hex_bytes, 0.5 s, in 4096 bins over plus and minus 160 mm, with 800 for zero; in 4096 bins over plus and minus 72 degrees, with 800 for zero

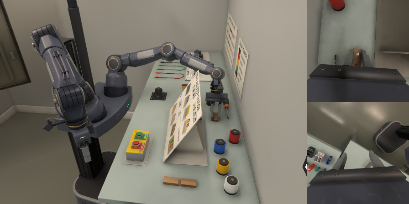R -266 568 609, 0 100 0, -46 0 89, 67. L 306 735 1044, -8 89 -45, -99 0 16, 24. Base. Camera 769, -2 52 85, 100 4 0

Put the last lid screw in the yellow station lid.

800800800800800800640808805803800800800FFF800800800
